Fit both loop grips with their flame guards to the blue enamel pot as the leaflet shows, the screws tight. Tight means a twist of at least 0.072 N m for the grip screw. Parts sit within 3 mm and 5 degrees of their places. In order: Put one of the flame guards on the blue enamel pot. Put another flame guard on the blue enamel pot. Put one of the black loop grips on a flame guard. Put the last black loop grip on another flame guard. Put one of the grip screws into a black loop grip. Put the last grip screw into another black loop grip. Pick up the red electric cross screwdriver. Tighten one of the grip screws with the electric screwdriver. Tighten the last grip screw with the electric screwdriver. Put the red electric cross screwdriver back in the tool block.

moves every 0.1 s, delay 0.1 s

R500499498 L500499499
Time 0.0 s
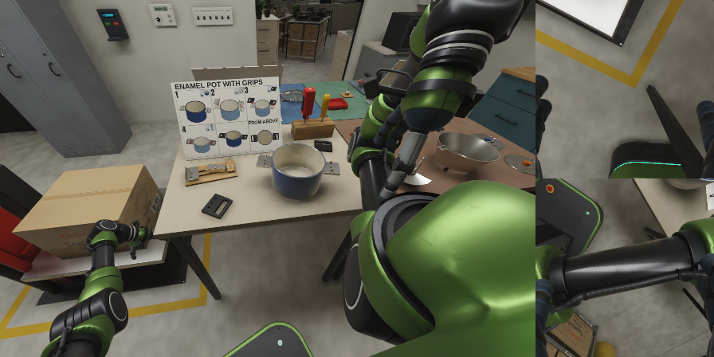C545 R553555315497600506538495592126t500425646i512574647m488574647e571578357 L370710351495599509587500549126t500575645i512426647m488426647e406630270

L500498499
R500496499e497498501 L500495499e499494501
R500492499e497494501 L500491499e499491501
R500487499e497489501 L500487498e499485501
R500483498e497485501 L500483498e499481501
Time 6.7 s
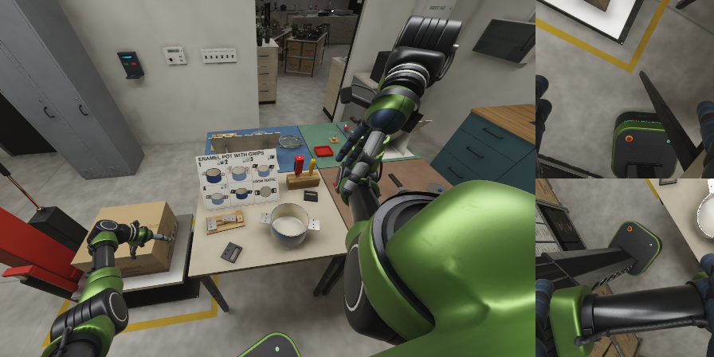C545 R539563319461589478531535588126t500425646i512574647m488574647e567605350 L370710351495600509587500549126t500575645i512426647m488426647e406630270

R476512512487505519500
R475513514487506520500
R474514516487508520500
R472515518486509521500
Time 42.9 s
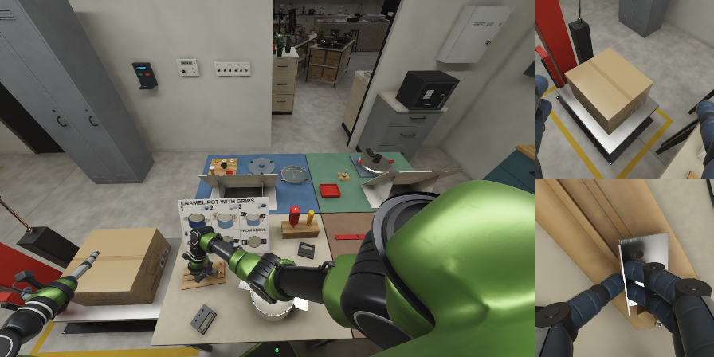C545 R431731330500600500540500592000t500492645i512506646m488507646e503646298 L357646301441553561572500570126t500575645i512426647m488426647e441660218

R497499503500530501500
R497499503500530501500
R497499503500531501500
R497499502500531500500
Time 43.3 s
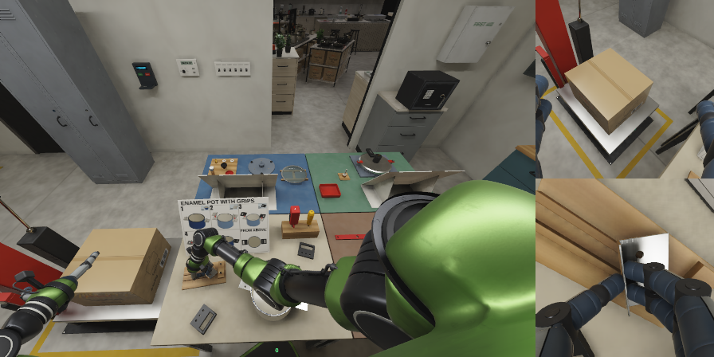C545 R430731331500600499570500571000t500492645i512506646m488507646e508649295 L357646301441553561572500570126t500575645i512426647m488426647e441660218

R497499502500530500500
R497499502501530500500
R497499502501530500500
R497499502501530501500
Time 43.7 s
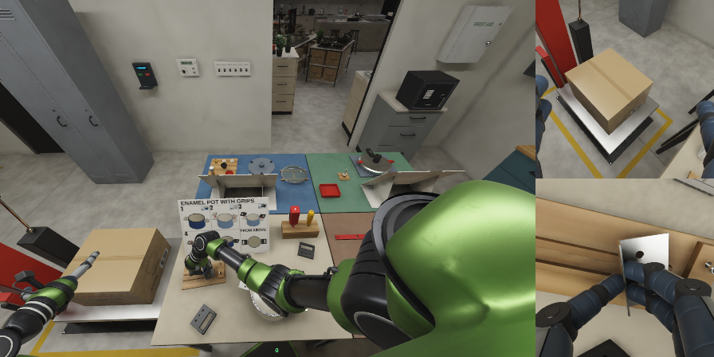C545 R428731332500600499591500541000t500492645i512506646m488507646e511652292 L357646301441553561572500570126t500575645i512426647m488426647e441660218

R497499503500530501500
R497499503500530501500t500508496m500492496
R497500502500529500500
R497504502501525500500
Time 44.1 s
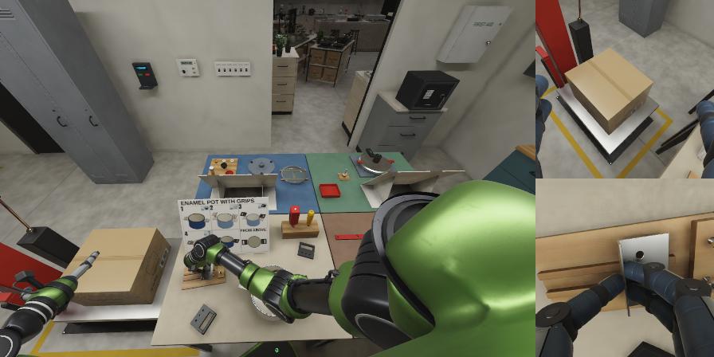C545 R427731334500600499600501506000t500492644i512506646m488507646e514654288 L357646301441553561572500570126t500575645i512426647m488426647e441660218

R498508501501519500500
R500507501500511500500
R500503499500505500500
R501500499
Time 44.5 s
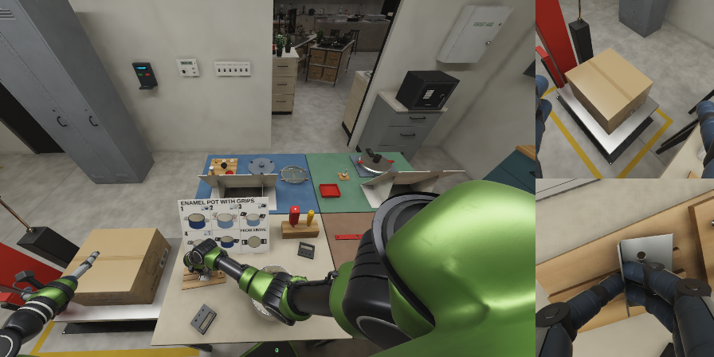C545 R426733334500600500599500484000t500492644i512506646m488507646e514654287 L357646301441553561572500570126t500575645i512426647m488426647e441660218

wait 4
R502500500
R503500500
hold
hold
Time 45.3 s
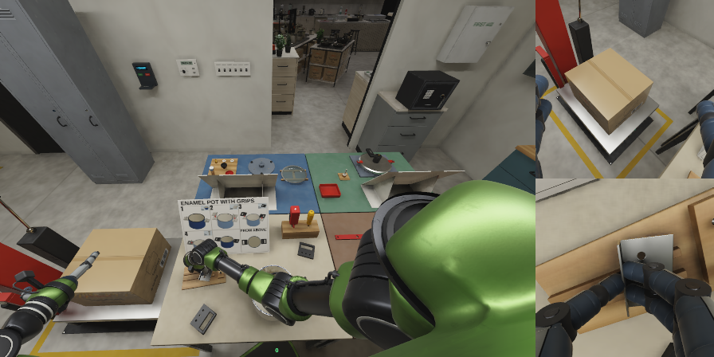C545 R426733334500600500599500484000t500492644i512506646m488506646e514654287 L357646301441553561572500570126t500575645i512426647m488426647e441660218

hold
R501499499t500506497i500495498m500494498
R501497499t500502499i500498499m500498499
R501489499t500499500i500501500m500501500
R501481500500498501500t500498500i500502500m500502500
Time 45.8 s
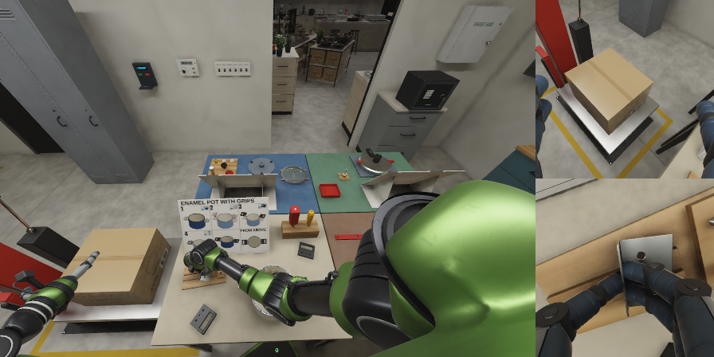C545 R426733334500600500599500484000t500491645i512506646m488507646e514654287 L357646301441553561572500570126t500575645i512426647m488426647e441660218

R502478500500488501500t500497500i500503500m500503500
R504481499500476500500t500496500i500504500m500504500
R505487499500465500500t500488500i500513500m500513500
R505492499500460500500t500480501i500521501m500520501
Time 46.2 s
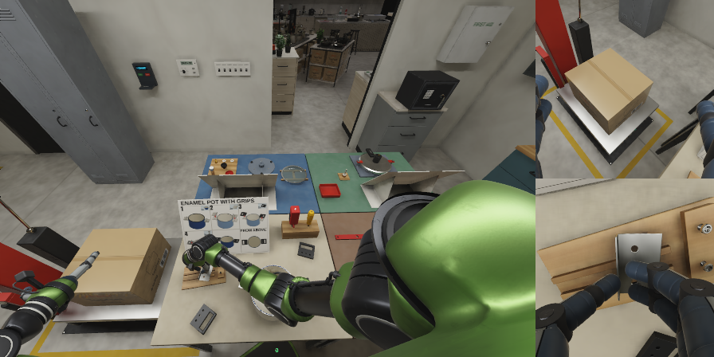C545 R427727334500600500600500501007t500487645i512510646m488511646e515654287 L356645301441553561572500570126t500575645i512426647m488426647e441660218

R505495500500458500500t500475501i500527501m500523501
R505496499500458500500t500476500i500526500m500526500
R505495499500457500500
R505495498500457500500
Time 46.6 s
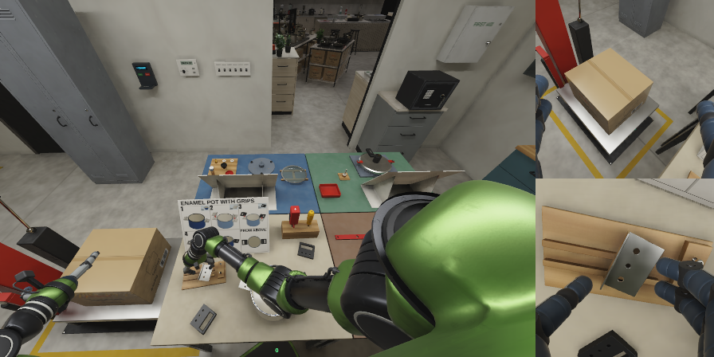C545 R428725334500600501587500549063t500459646i512539647m488538647e513652291 L357646301441553561572500570126t500575645i512426647m488426647e441660218

R505495499500457500500i500504500
R505496499500458500500
R505496499500460500500
R505496499500463499500
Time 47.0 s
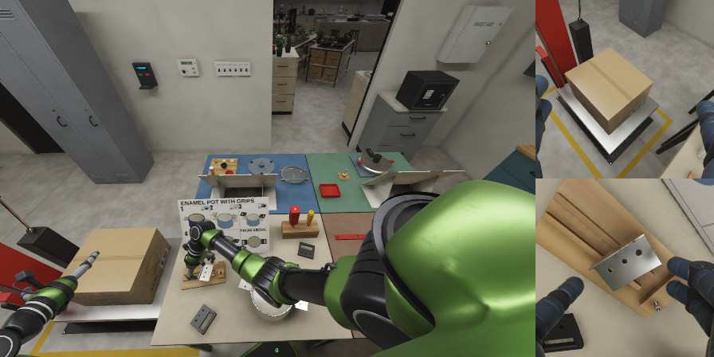C545 R429724333499600501552499586074t500454645i512545647m488545646e507649296 L357646301441553561572500570126t500575645i512426647m488426647e441660218

R504496499500470499500
R504497499500478499500
R503498499500487500500
hold
